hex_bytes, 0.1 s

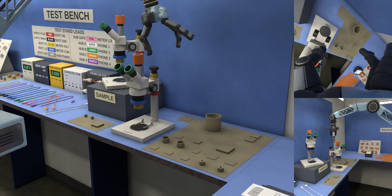R 66 224 1501, 26 96 -5, 95 -27 -19, 105, tips 0 -65 176, 30 124 157, 0 63 178, -30 124 157. Base. Camera 599, 0 29 96, 100 2 0

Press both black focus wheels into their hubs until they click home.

81D7618AF89A7558F14F2800800800800800800800800800800800800800800800
